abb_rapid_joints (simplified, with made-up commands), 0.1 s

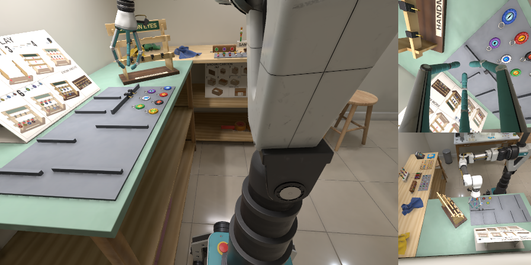R joints 91 89 -80 97 -95 82 81, 507 -523 940, 26 -5 -97, -29 95 -12, 28, tips 0 -20 200, 18 10 199, -18 10 200. Torso joints 300. Base. Camera 118 256 1143, 10 -81 -58, -99 -9 -5
MoveAbsJ [90.8,88.5,-79.9,96.7,-94.5,82.0,80.6], v10, fine, tool0;
g_MoveTo 28.1;
Set_thumb [0.0,-20.3,199.8];
Set_index [17.9,10.1,199.3];
Set_middle [-17.7,10.1,199.5];
Set_torso [300.0];
Set_base [0.0,0.0,0.0];

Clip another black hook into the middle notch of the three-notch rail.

MoveAbsJ [87.1,90.0,-81.9,104.5,-94.8,75.6,76.9], v400, fine, tool0;
Set_index [17.4,9.6,199.2];
Set_middle [-17.7,9.6,199.5];
Set_base [0.0,0.1,0.0];
